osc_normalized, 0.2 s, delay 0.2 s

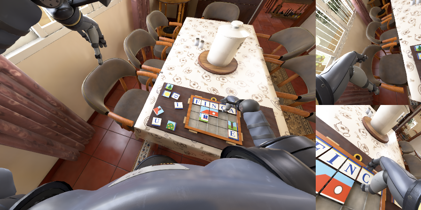R 405 -520 43, 5 -3 -100, 88 -47 6, 51, tips 15 13 124, 24 79 125, 6 79 125, -10 42 56, -22 42 51. L 539 131 420, 0 0 -100, -100 0 0, 96, tips 15 12 123, 21 -106 124, 4 -106 125, -13 -107 122, -28 -104 102. Base. Camera 118 -12 653, 53 -10 -84, -18 -98 0

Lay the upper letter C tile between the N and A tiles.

[0.000, 0.000, 0.000, 0.000, 0.000, 0.000, -0.17, -0.001, -0.030, 0.001, 0.001, 0.027, 0.001, 0.000, 0.026, 0.002, 0.000, 0.000, 0.000, 0.000, 0.000, 0.000, 0.000, 0.000, 0.000, 0.000, 0.000, 0.000, -1.00, 0.000, 0.000, 0.000, 0.000, 0.000, 0.000, 0.000, 0.000, 0.000, 0.000, 0.000, 0.000, 0.000, 0.000, 0.000, 0.000, 0.000, 0.000]
